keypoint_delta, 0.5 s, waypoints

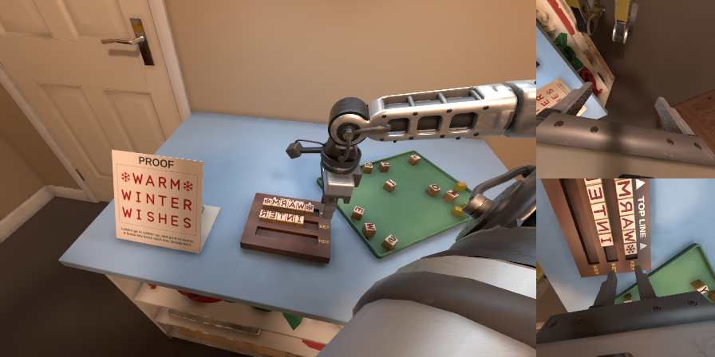R 129 404 344, 0 100 0, 11 0 99, 32. L -298 196 -5, 0 100 0, -79 0 -61, 110. Base. Head -37 43. Camera 473, 0 68 73, 100 0 0

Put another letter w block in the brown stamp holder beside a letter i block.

R682499542515500499486500498 L500500500 B500500500
